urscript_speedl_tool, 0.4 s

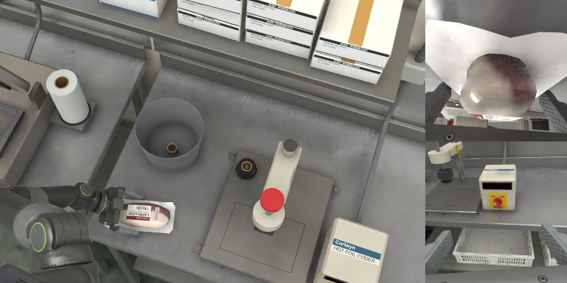R 290 1528 -51, 19 34 92, 98 -3 -19, 110. L -255 1786 594, 74 67 -6, 7 0 100, 110. Camera 1809, 0 90 43, 100 0 0

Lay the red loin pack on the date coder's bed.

speedl(in_tool([0.000, 0.000, 0.000, 0.00, 0.00, 0.00]), a=5) # right
rq_move(0) # right
speedl(in_tool([0.001, -0.001, 0.002, 0.00, 0.00, 0.00]), a=5) # left
rq_move(19) # left
